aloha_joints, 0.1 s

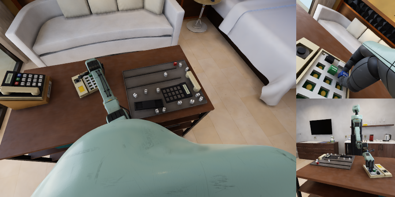R joints -8 32 72 2 -55 0, 825 134 841, 20 6 -98, 97 14 21, 2, tips 20 42 148, 22 72 150, 8 54 76, -13 52 67. Torso joints 605. Base. Head -20 60. Camera 92 -23 1567, 46 -17 -87, -35 -94 0
[-0.143, 0.563, 1.248, 0.031, -0.958, -0.004, 0.02, 0.020, 0.042, 0.148, 0.022, 0.072, 0.150, 0.008, 0.054, 0.076, -0.013, 0.052, 0.067, 0.605, 0.000, 0.000, 0.000, -0.353, 1.055]

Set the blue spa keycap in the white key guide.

[-0.142, 0.563, 1.244, 0.032, -0.955, -0.006, 0.00, 0.020, 0.041, 0.148, 0.022, 0.073, 0.150, 0.008, 0.054, 0.076, -0.013, 0.052, 0.067, 0.605, 0.000, 0.000, 0.000, -0.353, 1.055]
